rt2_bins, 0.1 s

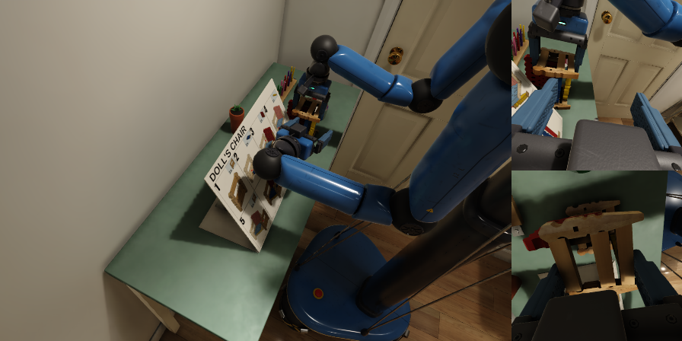R 451 -85 135, 0 0 -100, -97 -23 0, 83. L 362 74 217, 0 -98 -22, -99 -3 11, 94. Base. Camera 151 668 784, 34 -52 -79, -79 -61 6

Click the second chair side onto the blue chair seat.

0 128 128 126 128 128 128 55 128 128 128 128 128 128 0 128 128 128
